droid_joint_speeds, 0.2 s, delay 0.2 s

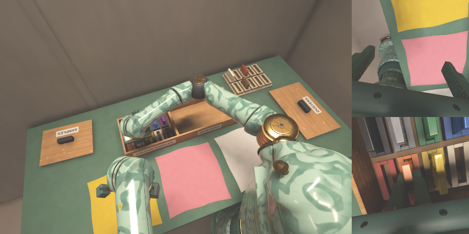R joints 96 44 -91 87 108 -111 145, 586 -311 56, 10 -23 -97, -91 -42 1, 12. L joints 133 4 -102 81 156 -105 106, 475 -32 256, 0 0 -100, 0 -100 0, 110. Torso joints 247. Base. Camera 356 78 870, 8 -54 -84, -99 -9 -4

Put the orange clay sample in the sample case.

[-0.02, 0.00, 0.00, -0.01, -0.02, 0.02, -0.01, 0.92, 0.00, 0.00, 0.00, 0.00, 0.00, 0.00, 0.00, 0.00, 0.000, 0.000, 0.000, 0.00]
